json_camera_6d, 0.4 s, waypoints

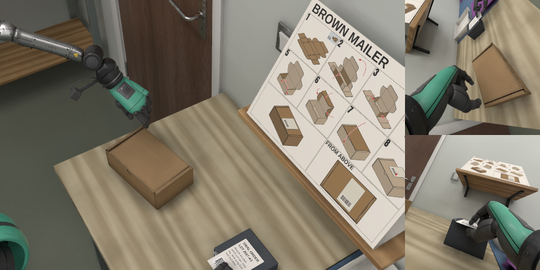R 47 321 1333, 38 -28 88, 44 -78 -44, 1, tips 15 34 125, 16 58 126, 6 43 74, -10 41 66, -21 39 60. L -180 -40 1559, 14 51 85, -78 -47 41, 25, tips 15 -19 125, 15 -75 125, 6 -44 75, -10 -40 66, -21 -39 60. Base. Camera 2083, -1 -67 -74
{"right": {"position": [0.047, 0.321, 1.333], "rotation": [-0.813, -0.557, 0.170, 0.443, -0.781, -0.441], "gripper": 0.001, "thumb": [0.015, 0.034, 0.125], "index": [0.016, 0.058, 0.126], "middle": [0.006, 0.043, 0.074], "ring": [-0.010, 0.041, 0.066], "little": [-0.021, 0.039, 0.060]}, "left": {"position": [-0.180, -0.040, 1.559], "rotation": [-0.605, 0.724, -0.331, -0.783, -0.465, 0.413], "gripper": 0.025, "thumb": [0.015, -0.019, 0.125], "index": [0.015, -0.075, 0.125], "middle": [0.006, -0.044, 0.075], "ring": [-0.010, -0.040, 0.066], "little": [-0.021, -0.039, 0.060]}, "base": [0.000, 0.000, 0.000]}

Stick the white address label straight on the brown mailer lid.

{"right": {"position": [0.047, 0.321, 1.333], "rotation": [-0.812, -0.558, 0.171, 0.444, -0.780, -0.441], "gripper": 0.000, "thumb": [0.015, 0.042, 0.124], "index": [0.016, 0.052, 0.125], "middle": [0.006, 0.043, 0.073], "ring": [-0.010, 0.041, 0.066], "little": [-0.021, 0.039, 0.060]}, "left": {"position": [-0.180, -0.040, 1.558], "rotation": [-0.605, 0.724, -0.332, -0.783, -0.465, 0.414], "gripper": 0.025, "thumb": [0.015, -0.019, 0.124], "index": [0.015, -0.075, 0.125], "middle": [0.006, -0.044, 0.075], "ring": [-0.010, -0.040, 0.066], "little": [-0.021, -0.039, 0.060]}, "base": [0.000, 0.000, 0.000]}
